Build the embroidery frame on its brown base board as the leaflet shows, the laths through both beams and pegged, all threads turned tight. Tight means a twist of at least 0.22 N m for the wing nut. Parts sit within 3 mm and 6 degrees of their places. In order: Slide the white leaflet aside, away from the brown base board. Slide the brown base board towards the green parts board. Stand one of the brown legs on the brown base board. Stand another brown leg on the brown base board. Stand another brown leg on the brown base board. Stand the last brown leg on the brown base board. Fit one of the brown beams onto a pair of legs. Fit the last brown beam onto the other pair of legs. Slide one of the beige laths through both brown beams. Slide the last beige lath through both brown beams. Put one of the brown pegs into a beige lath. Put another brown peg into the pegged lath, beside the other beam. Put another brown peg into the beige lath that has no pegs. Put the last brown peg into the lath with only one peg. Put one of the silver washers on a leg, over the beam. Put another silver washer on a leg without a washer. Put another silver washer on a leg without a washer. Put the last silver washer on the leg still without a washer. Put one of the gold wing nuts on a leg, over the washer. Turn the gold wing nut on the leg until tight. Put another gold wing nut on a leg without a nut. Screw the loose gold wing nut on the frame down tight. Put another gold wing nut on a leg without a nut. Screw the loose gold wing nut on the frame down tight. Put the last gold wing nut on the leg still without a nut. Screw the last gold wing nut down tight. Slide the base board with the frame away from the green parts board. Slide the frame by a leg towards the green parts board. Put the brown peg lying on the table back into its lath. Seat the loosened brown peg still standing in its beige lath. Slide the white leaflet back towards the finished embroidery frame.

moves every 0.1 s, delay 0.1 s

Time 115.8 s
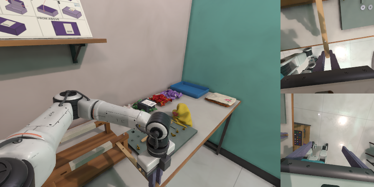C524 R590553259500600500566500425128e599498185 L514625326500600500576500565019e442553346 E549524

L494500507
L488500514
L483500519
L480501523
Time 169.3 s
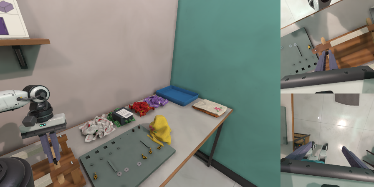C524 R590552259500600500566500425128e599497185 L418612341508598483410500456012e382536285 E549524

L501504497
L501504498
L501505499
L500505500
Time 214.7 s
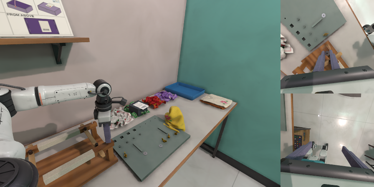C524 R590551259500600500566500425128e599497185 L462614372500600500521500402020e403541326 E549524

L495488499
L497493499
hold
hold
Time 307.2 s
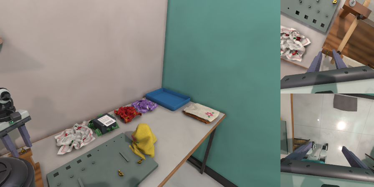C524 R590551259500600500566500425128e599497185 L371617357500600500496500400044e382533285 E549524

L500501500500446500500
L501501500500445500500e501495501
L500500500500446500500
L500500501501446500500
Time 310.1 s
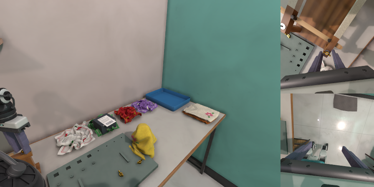C524 R590552259500600500566500425128e599497185 L371618357500600500401500514018e393511297 E549524

hold
L500500500500503500500
L500500500500511500500e496505496
L500500500500522500500
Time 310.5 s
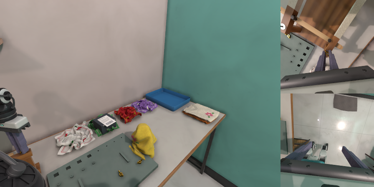C524 R590552259500600500566500425128e599497185 L371618357500600500401500516013e393512297 E549524

L500500500500537500500
L500500500500549500500
L500500500500554500500e492512491
L500500500500554500500
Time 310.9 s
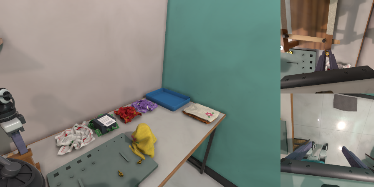C524 R590552259500600500566500425128e599497185 L371618357500600500423500564013e390515294 E549524

L500500500500554500500
L500500500500555500500e493512493
L500500500500555500500
L500500500500554500500
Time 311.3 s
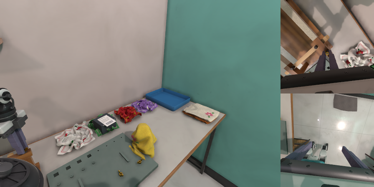C524 R590551259500600500566500425128e599497185 L371618358500600500507500600013e386521290 E549524

L500500500500554500500e495511495
L499500500500554500500
L499500500500554500500
L500500500500555500500e497509496
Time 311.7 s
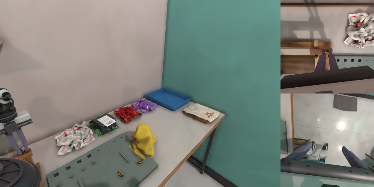C524 R590552259500600500566500425128e599497185 L371618358500600500578500563013e385525288 E549524

L500500500500555500500
L500500500500554500500
L499500500500554500500e497510497
L499500500500555501500
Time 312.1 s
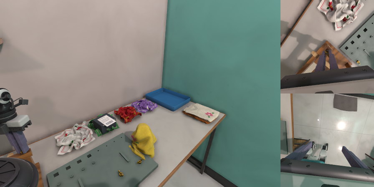C524 R590552259500600500566500425128e599497185 L371618358500600500600500494013e384528287 E549524

L499500500500555501500
L500500500500554500500e498508497
L499500500500554500500
L499500500500555500500
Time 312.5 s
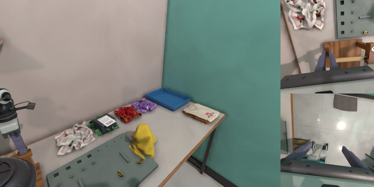C524 R590552259500600500566500425128e599497185 L371618358500600500563500422013e382532286 E549524

L499500500500555500500e499507498
L500500500500554501500
L500500500500554501500
L500500500500555500500e499506498
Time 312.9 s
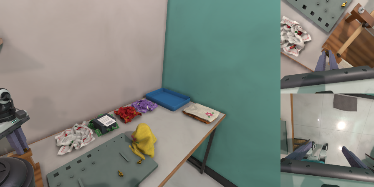C524 R590552259500600500566500425128e599497185 L371618358500600500484500401013e382534285 E549524

L500501500500555500500
L500501500500551500500
L500500500500540500500
L500500500500526500500
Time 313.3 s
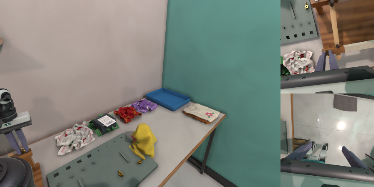C524 R590552259500600500566500425128e599497186 L371618358500600500417500444013e382536285 E549524

L500500500500513500500
hold
hold
L500500500500500500531
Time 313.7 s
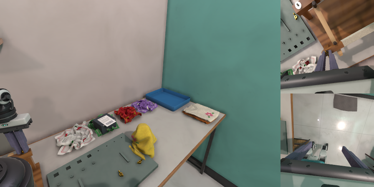C524 R590552259500600500566500425128e599497185 L371618357500600500406500466013e382537285 E549524

hold
hold
hold
hold
hold
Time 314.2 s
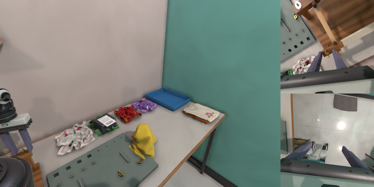C524 R590552259500600500566500425128e599497185 L371618357500600500406500466044e382537285 E549524

L500500500500496500500
L500500500500483500500e500501499
L500500500500469500500
L500500500500457500500e500499500
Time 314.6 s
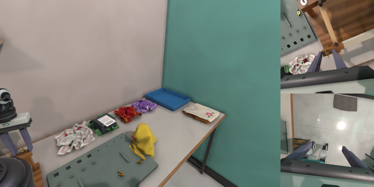C524 R590551259500600500566500425128e599497185 L371618357500600500417500444044e382536285 E549524

L500500500500449500500
L500501500500446500500
L500500500500445500500e501495502
L500500500500445500500
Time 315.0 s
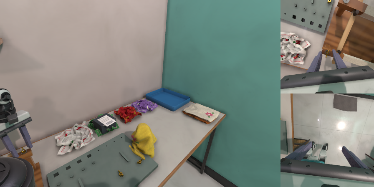C524 R590551259500600500566500425128e599497185 L371618357500600500474500404044e382534285 E549524

L500500500500446500500e501495501
L500500500500446500500
L500500500500446500500e501495501
L500500500500446500500
